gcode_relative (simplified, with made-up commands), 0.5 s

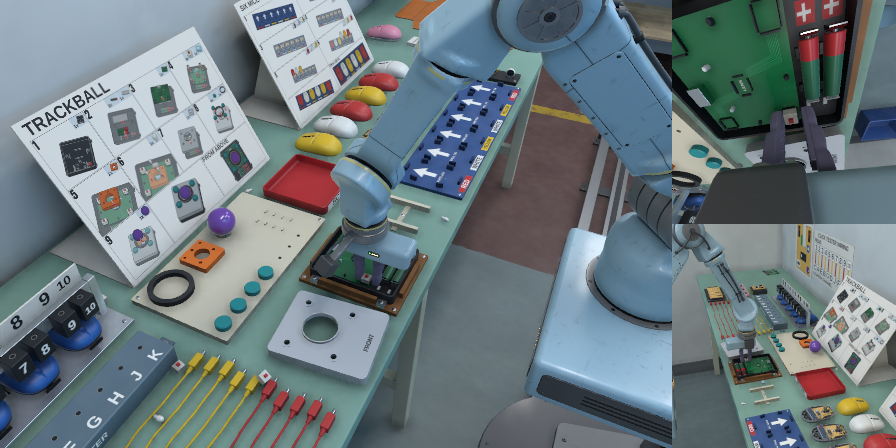R 463 160 35, 0 -1 -100, -100 0 0, 18. Camera 218 753 680, 34 -68 -65, -90 -44 0

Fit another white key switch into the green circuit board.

G91 G1 X1.7 Y-0.1 Z5.9
